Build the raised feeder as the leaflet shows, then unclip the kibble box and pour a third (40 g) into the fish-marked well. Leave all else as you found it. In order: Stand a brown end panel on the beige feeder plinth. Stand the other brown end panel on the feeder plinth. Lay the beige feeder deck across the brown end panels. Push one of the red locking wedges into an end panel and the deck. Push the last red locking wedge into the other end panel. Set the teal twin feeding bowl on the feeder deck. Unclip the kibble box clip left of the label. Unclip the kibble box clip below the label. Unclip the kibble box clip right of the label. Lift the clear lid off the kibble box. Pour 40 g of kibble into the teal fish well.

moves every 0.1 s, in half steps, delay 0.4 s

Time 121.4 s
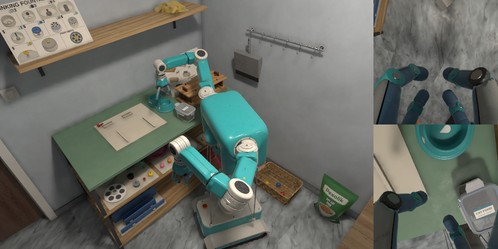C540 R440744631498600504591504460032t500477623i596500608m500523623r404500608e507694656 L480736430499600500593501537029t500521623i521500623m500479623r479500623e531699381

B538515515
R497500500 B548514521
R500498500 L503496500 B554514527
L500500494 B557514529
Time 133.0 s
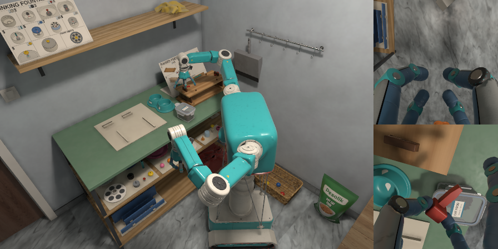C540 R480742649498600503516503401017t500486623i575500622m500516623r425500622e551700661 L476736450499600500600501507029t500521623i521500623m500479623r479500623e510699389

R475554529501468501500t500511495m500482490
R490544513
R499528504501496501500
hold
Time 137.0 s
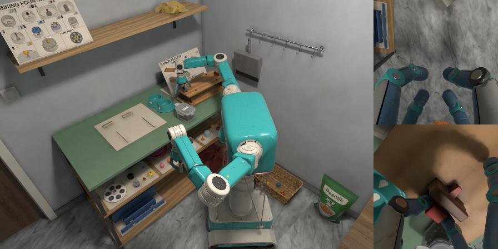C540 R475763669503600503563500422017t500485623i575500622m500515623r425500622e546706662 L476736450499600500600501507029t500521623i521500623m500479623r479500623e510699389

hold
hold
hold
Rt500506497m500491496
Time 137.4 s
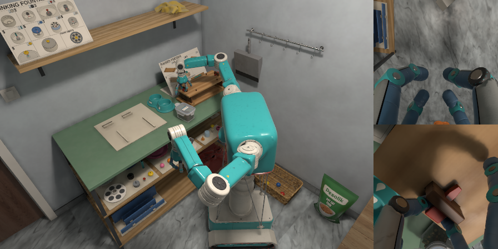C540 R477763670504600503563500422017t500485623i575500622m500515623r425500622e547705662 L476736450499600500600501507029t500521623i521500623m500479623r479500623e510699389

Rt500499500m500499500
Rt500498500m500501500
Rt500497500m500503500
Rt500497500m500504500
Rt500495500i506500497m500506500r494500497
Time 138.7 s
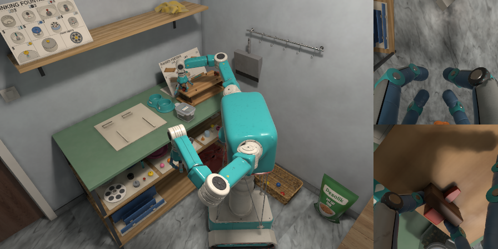C540 R477763670504600503563500422033t500478623i588500616m500524623r411500615e547705662 L476736450499600500600501507029t500521623i521500623m500479623r479500623e510699389

Ri499500501m500495498r501500500
R499492499
R494482494i499500500
R493466493r498500499
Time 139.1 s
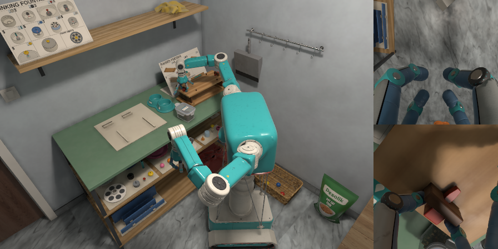C540 R477763670504600503563500422032t500478623i593500611m500524623r407500612e547705662 L476736450499600500600501507029t500521623i521500623m500479623r479500623e510699389

R497444494i499500500
R502436482t500496502i506500495m500503502r494500495
R505444459i505500496
R502468465r495500495
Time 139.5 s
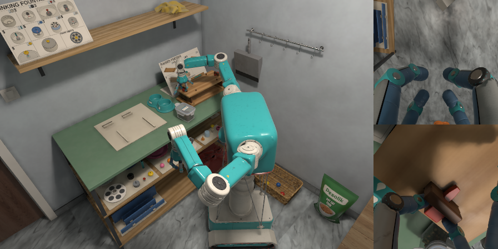C540 R476762670504600503563500422025t500482622i591500613m500520621r411500615e546705662 L476736450499600500600501507029t500521623i521500623m500479623r479500623e510699389

Ri502500498
R501498499
hold
Rr499500500
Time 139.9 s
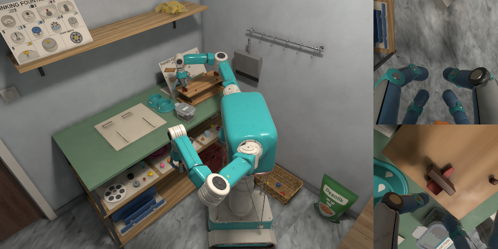C540 R476750665504600503563500422029t500479623i594500610m500521623r407500611e546704662 L476736450499600500600501507029t500521623i521500623m500479623r479500623e510699389

R501498504
R501498510
R503488480
R504474432
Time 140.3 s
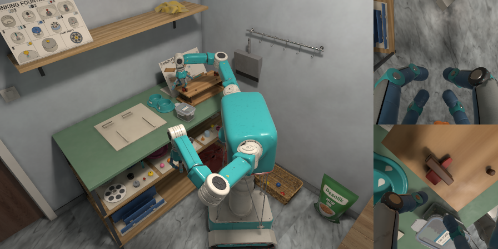C540 R476749663504600503563500422031t500478623i596500609m500522623r404500608e546704662 L476736450499600500600501507029t500521623i521500623m500479623r479500623e510699389

R506470419
R505476436
R503486466
R502494487
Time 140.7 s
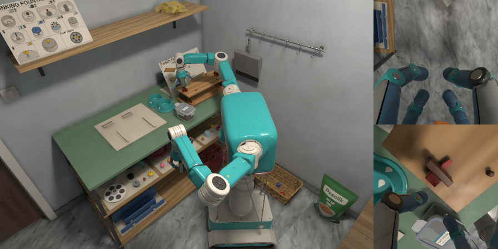C540 R476748662504600503563500422031t500478624i596500608m500522623r404500608e546703662 L476736450499600500600501507029t500521623i521500623m500479623r479500623e510699389

R500498497500500500500
hold
hold
B506500500
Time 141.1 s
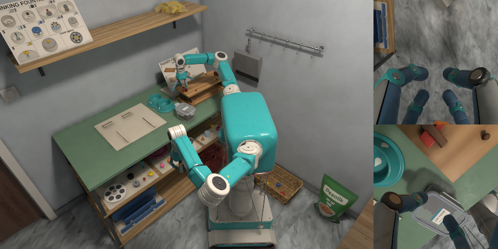C540 R477744649504600504563500422031t500478624i596500608m500522623r404500609e544703661 L476736450499600500600501507029t500521623i521500623m500479623r479500623e510699389

B520500500
B534500500
B540500500
B538500501
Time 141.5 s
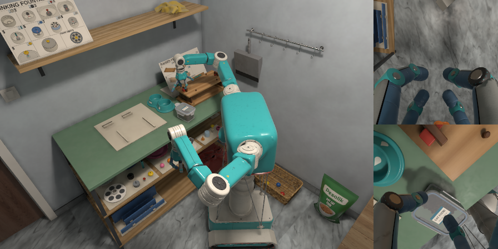C540 R476744649504600504563500422031t500478624i596500608m500522623r404500609e544703661 L476736450499600500600501507029t500521623i521500623m500479623r479500623e510699389

B528500501
hold
hold
R508494500
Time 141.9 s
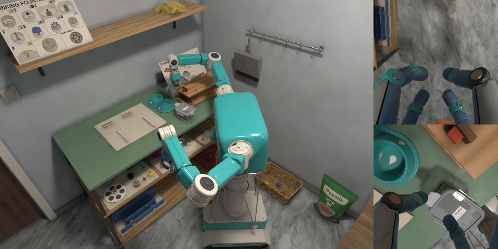C540 R463744649504600504563500422031t500478624i596500608m500522623r404500609e531703662 L462736450500600500600500507029t500521623i521500623m500479623r479500623e497699389

hold
hold
hold
hold
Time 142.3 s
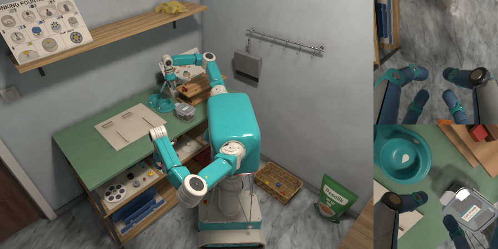C540 R457744649504600504563500422031t500478624i596500608m500522623r404500609e524703662 L456736450499600500600501507029t500521623i521500623m500479623r479500623e491699389

hold
hold
R484510512500498500500t500499500m500501500
R467524526499496501500t500497500m500503500
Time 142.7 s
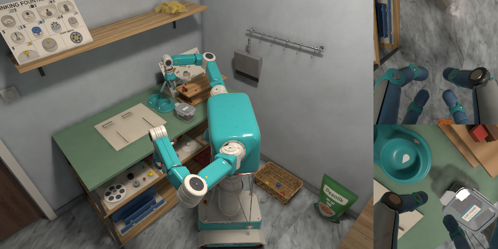C540 R456744649504600504563500422031t500478624i596500608m500522623r404500609e524703662 L456736450499600500600501507029t500521623i521500623m500479623r479500623e490699389

R448542539497496503500
R437552547497494503500t500497500m500503500
R433558551499494504500t500498500
R434560550500494503500t500497500m500503500
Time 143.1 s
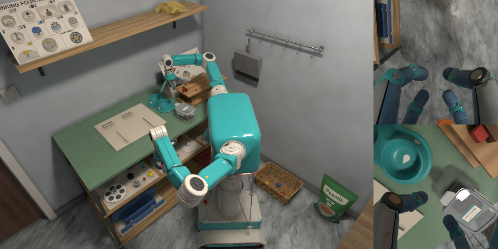C540 R455744650504600504563500423031t500478624i596500608m500522623r404500609e523704662 L456736450499600500600501507029t500521623i521500623m500479623r479500623e491699389

R434562550500494503500m500503500
R437560547499494504500t500497500m500503500
R451548539499494504500
R467532526500496503500
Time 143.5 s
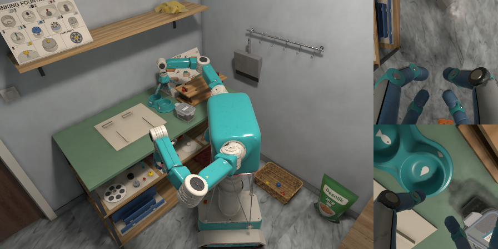C540 R442756660502600501566500425038t500474624i596500608m500526623r404500609e513710661 L456736450499600500600501507029t500521623i521500623m500479623r479500623e491699389

R484514512
hold
hold
hold
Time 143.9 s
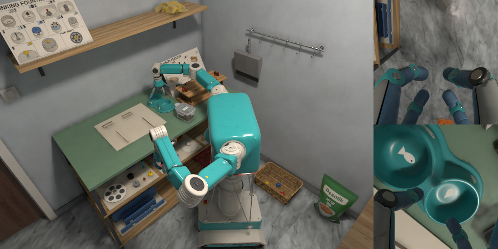C540 R429769669501600500570499428044t500471624i596500608m500529623r404500609e500719656 L456736450499600500600501507029t500521623i521500623m500479623r479500623e491699389

hold
hold
R501496501
hold
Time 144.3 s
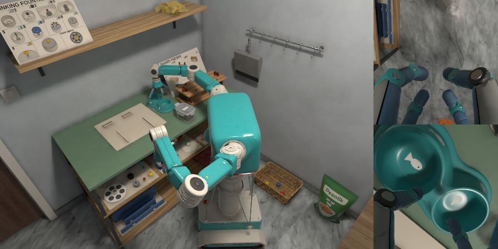C540 R427771671500600500570500429045t500471624i596500608m500529623r404500609e497720655 L456736450499600500600501507029t500521623i521500623m500479623r479500623e491699389

R501496501
hold
hold
R501512499
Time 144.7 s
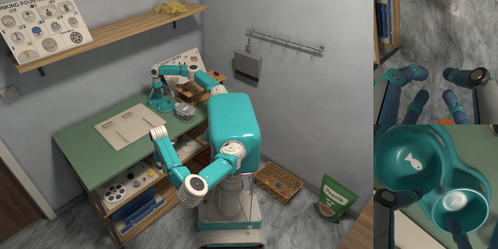C540 R427771671500600500570500429045t500471624i596500608m500529623r404500609e498720655 L456736450499600500600501507029t500521623i521500623m500479623r479500623e491699389

R501528496
R501544496500498500500
R503550497
R503546497
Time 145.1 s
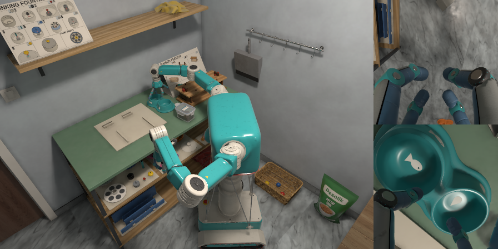C540 R427771671500600500570500429045t500471624i596500608m500529623r404500609e497720655 L456736450499600500600501507029t500521623i521500623m500479623r479500623e491699389

R503538500
R503526500
R503516500
R500506500
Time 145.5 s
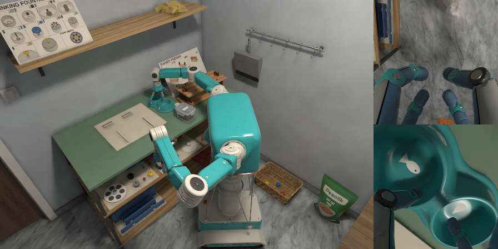C540 R427780671500600500571500429045t500471624i596500608m500529623r404500609e498724655 L456736450499600500600501507029t500521623i521500623m500479623r479500623e491699389

hold
hold
hold
Rt500506500m500495500
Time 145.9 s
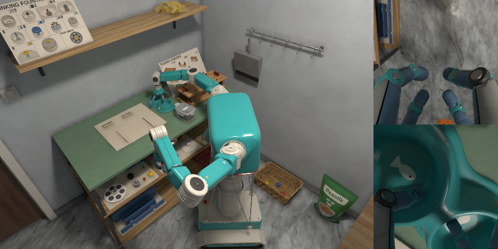C540 R427787671500600500571500429045t500471624i596500608m500529623r404500609e498727655 L456736450499600500600501507029t500521623i521500623m500479623r479500623e491699389

hold
Rt500506500m500495500
Rt500506500m500494500
Rt500506500m500494500
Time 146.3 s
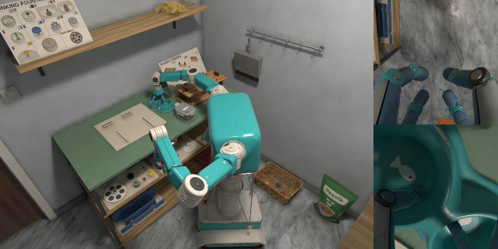C540 R427787671500600500571500429045t500471624i596500608m500529623r404500609e498727655 L456736450499600500600501507029t500521623i521500623m500479623r479500623e491699389

Rt500506500m500494500
Rt500502499m500497499
Rt500513494i499500501m500482491r501500501
Rt500523486i498500502m500468479r504500503
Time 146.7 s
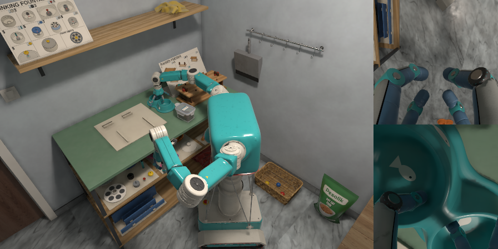C540 R427787671500600500571500429032t500478624i596500608m500524623r404500609e498727655 L456736450499600500600501507029t500521623i521500623m500479623r479500623e491699389

Rt500529479i496500504m500461469r506500505
Rt500528480i495500504m500462470
Rt500527481i495500504m500461470r505500504
Ri495500504r505500504
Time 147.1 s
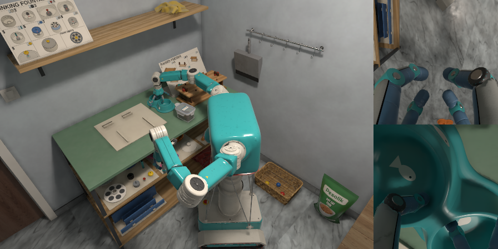C540 R427787671500600500571500429027t500481624i596500608m500521624r404500609e498727655 L456736450499600500600501507029t500521623i521500623m500479623r479500623e491699389

Ri494500504r506500504
hold
R501490499i494500504
R501480499i494500503r504500502
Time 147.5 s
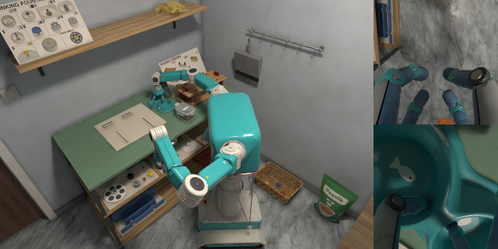C540 R427787671500600500571500429024t500483622i591500613m500520623r410500614e498727655 L456736450499600500600501507029t500521623i521500623m500479623r479500623e491699389

R503458500t500526482i494500503r505500503
R503432500i494500503r505500503
R503410500
R503400500i496500502
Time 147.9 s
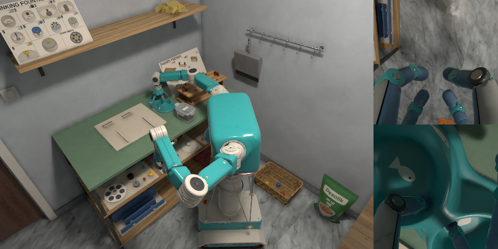C540 R427787670500600500571500429024t500483622i585500617m500520623r416500618e498727655 L456736450499600500600501507029t500521623i521500623m500479623r479500623e491699389

R501396501
R501394501
R507398487
R516410465
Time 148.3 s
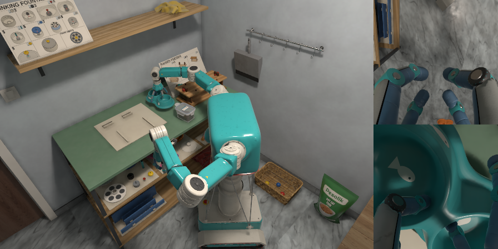C540 R427774671500600500571500429024t500483622i578500620m500520623r421500620e498721655 L456736450499600500600501507029t500521623i521500623m500479623r479500623e491699389

R524432441
R533458419
R537474409
R540480406
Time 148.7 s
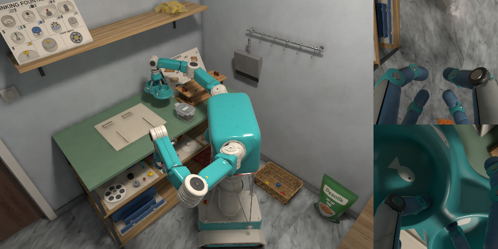C540 R428752670500600500571500429024t500483622i576500621m500520623r421500621e497713654 L456736450499600500600501507029t500521623i521500623m500479623r479500623e491699389

R538482404
R537482403e514488503
R531484417e504486499
R524486438
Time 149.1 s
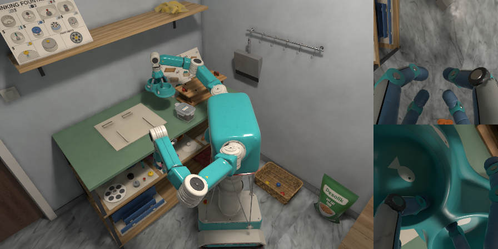C540 R434741654500600501571501429024t500483622i576500621m500520623r421500621e503709656 L456736450499600500600501507029t500521623i521500623m500479623r479500623e491699389

R516492462
hold
R501496496
hold
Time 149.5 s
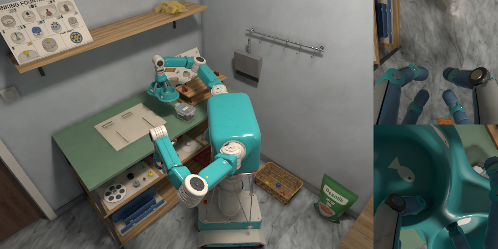C540 R441738634500600501571501429024t500483622i576500621m500520623r421500621e506706657 L456736450499600500600501507029t500521623i521500623m500479623r479500623e491699389

hold
B496500499
B484500500
B473500500
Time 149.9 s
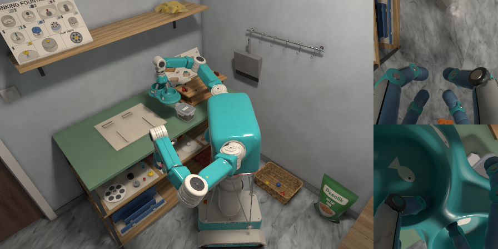C540 R443737629500600500571500429024t500483622i576500621m500520623r421500621e506706657 L456736450499600500600501507029t500521623i521500623m500479623r479500623e491699389

B470500501
Rt500526483m500460469 B477500501
B490500499
B499500491
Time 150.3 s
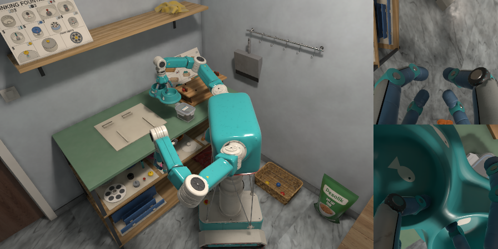C540 R445738629501600500571500429024t500483622i576500621m500520623r421500621e509706657 L458736450500600500600500507029t500521623i521500623m500479623r479500623e494699389

B502500478
R507496502 L504496501 B503499463
R508494503 B505498452
B507497443
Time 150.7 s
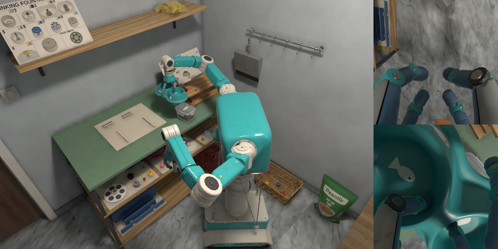C540 R456737629500600500571500429024t500483622i576500621m500520623r421500621e518706657 L469736450499600500600501507029t500521623i521500623m500479623r479500623e503699389

R499500501 B508496435
L501498501 B509494430
R504496501 B509491432
B509489437
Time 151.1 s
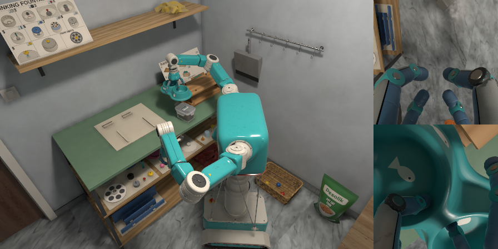C540 R466737637500600500564500423024t500483622i576500621m500520623r421500621e530705659 L461736459499600500600501498029t500521623i521500623m500479623r479500623e489699394

B508487441
B507484448
B506481455
B505479464
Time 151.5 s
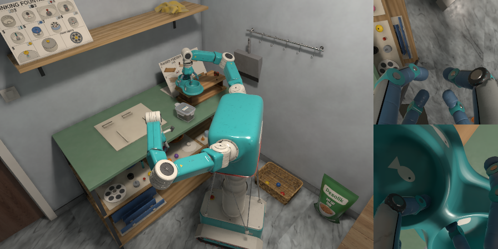C540 R491737655500600500544500410024t500483622i576500621m500520623r421500621e560705661 L446736482499600500597501475029t500521623i521500623m500479623r479500623e459699412

R497498500 B503477475
B501476486
B499475495
hold
